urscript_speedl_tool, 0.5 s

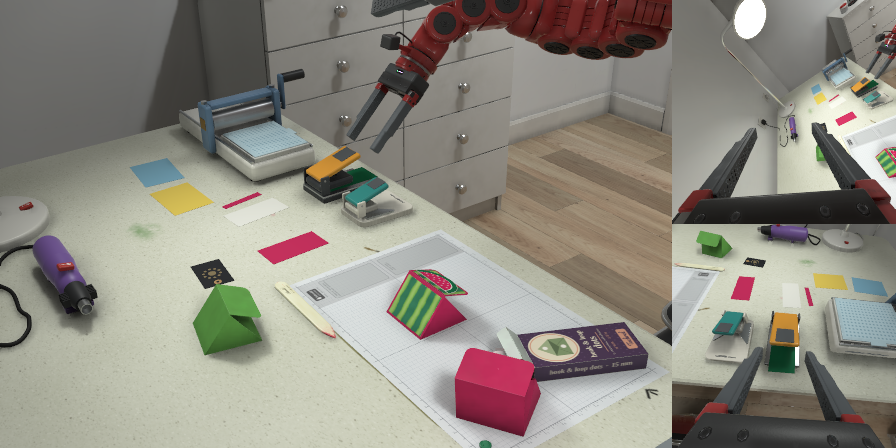R 27 558 1324, -59 71 -38, -54 0 84, 62. L 5 170 767, -68 37 64, 71 54 45, 80. Camera 637, -2 48 88, 100 4 0

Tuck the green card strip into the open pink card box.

speedl(in_tool([-0.050, 0.000, 0.015, 0.00, 0.00, 0.00]), a=5) # right
rq_move(59) # right
speedl(in_tool([0.000, 0.000, 0.000, 0.00, 0.00, 0.00]), a=5) # left
rq_move(0) # left
